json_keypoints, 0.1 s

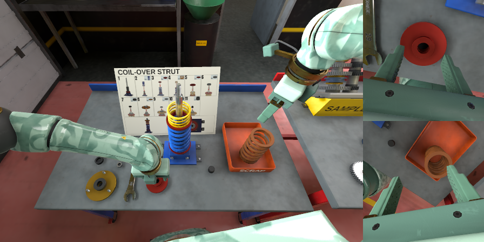R 394 -303 308, 9 7 -99, 64 -77 0, 70. L 347 47 59, 1 1 -100, -17 -99 -1, 58. Base. Head -10 53. Camera 148 -13 642, 59 -11 -80, -17 -98 0
{"right": {"points": [383.6, -310.7, 427.4, 365.1, -268.2, 308.0, 422.9, -337.1, 308.4]}, "left": {"points": [345.3, 46.7, 178.7, 340.1, 8.8, 58.4, 353.3, 85.7, 59.0]}, "base": [0.0, 0.0, 0.000], "head": [-0.176, 0.924]}

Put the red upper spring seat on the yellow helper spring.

{"right": {"points": [383.6, -310.7, 427.5, 365.1, -268.2, 308.0, 423.0, -337.1, 308.4]}, "left": {"points": [345.5, 47.7, 160.3, 340.5, 9.7, 40.1, 353.8, 86.6, 40.5]}, "head": [-0.173, 0.926]}
